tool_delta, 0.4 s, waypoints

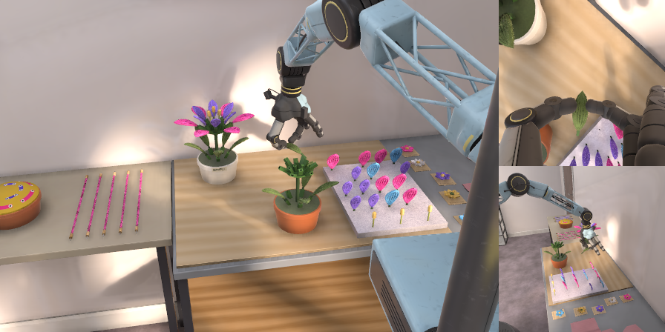R 95 734 1360, -5 100 8, 75 -2 66, 13, tips 0 -20 158, 30 119 162, 0 16 160, -30 116 164. Camera 864, -2 51 86, 100 3 0

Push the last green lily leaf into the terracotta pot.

R462371444506548492497t500501499i500502499m500497499r500500500
